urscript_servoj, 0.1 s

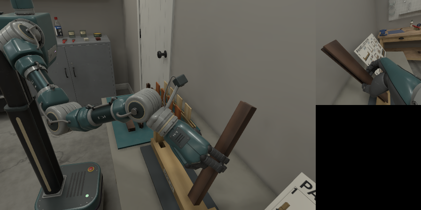R joints 34 38 23 70 9 -55 65, 637 -645 230, 75 4 -66, 12 -99 8, 27, tips 15 25 124, 24 67 125, 6 68 125, -10 43 56, -22 42 51. Torso joints 746. Base. Camera 425 -944 571, 17 85 -51, 98 -19 1
servoj([0.5953, 0.6570, 0.3937, 1.2233, 0.1589, -0.9678, 1.1408])
rq_move(183)
set_thumb([0.015, 0.025, 0.124])
set_index([0.024, 0.067, 0.125])
set_middle([0.006, 0.068, 0.125])
set_ring([-0.010, 0.043, 0.056])
set_little([-0.022, 0.042, 0.051])
set_torso([0.746])
set_base([0.000, 0.000, 0.0000])

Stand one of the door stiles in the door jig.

servoj([0.6240, 0.6585, 0.3932, 1.1127, 0.1542, -0.8757, 1.1363])
rq_move(221)
set_thumb([0.016, 0.042, 0.119])
set_index([0.022, 0.058, 0.123])
set_middle([0.006, 0.058, 0.122])
set_ring([-0.010, 0.043, 0.055])
set_little([-0.021, 0.041, 0.052])
set_base([0.000, 0.000, 0.0002])
